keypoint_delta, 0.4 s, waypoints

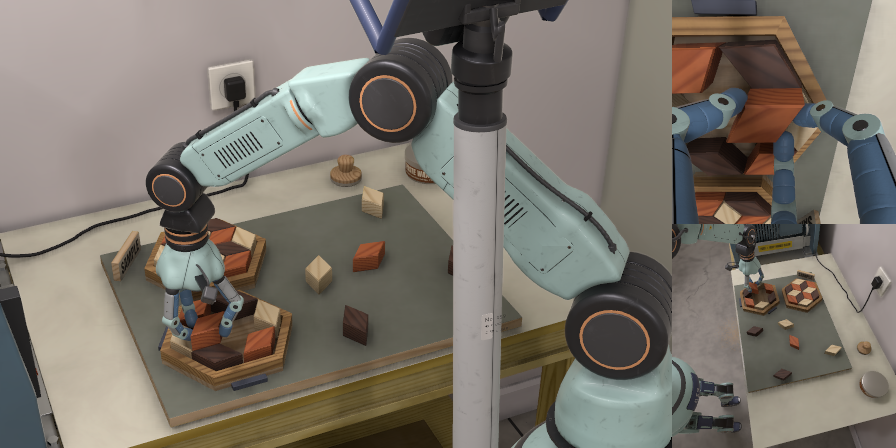R -213 1024 1273, 0 100 -2, -99 1 11, 33, tips 0 -41 147, 13 8 146, -16 9 146. Base. Camera 1111, -1 55 83, 100 1 0

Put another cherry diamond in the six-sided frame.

R500511499486500502516499499t500507499i501496499m501495498
